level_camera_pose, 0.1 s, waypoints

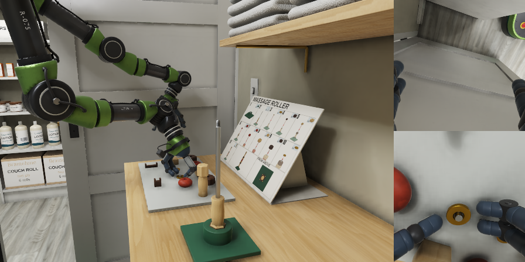R -61 367 914, 4 99 12, -77 -5 64, 36, tips 0 -27 129, 12 26 130, -12 27 130. L -136 271 1325, 0 100 0, -89 0 -46, 126, tips 0 75 145, 12 -74 147, -12 -74 147. Base. Camera 378, 0 22 98, 100 1 0
R485592479504599512423495564036t500500500i500500500m500500500 L466568581500600500411500454126t500500500i500500500m500500500 B500500500

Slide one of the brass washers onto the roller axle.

R485592479503599513423495563020t500508501i500490500m500490500
